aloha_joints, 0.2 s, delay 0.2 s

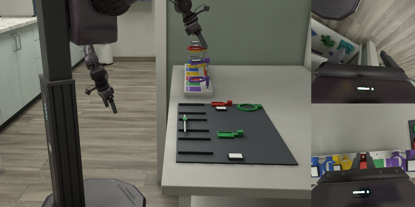R joints 119 14 -121 99 -75 -4 23, 555 -113 1007, 42 -27 -87, -54 -84 0, 17. L joints 42 64 -127 111 12 -43 97, 221 270 637, 29 0 -96, 0 100 0, 110. Torso joints 736. Base. Camera -431 -1476 1305, 44 83 -33, 88 -47 -1
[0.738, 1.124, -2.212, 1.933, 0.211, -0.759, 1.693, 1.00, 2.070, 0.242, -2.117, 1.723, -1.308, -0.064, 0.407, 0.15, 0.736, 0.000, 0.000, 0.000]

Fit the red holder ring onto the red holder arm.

[0.737, 1.122, -2.212, 1.932, 0.210, -0.761, 1.694, 1.00, 2.087, 0.174, -2.147, 1.708, -1.273, -0.028, 0.453, 0.00, 0.736, 0.000, 0.000, 0.000]
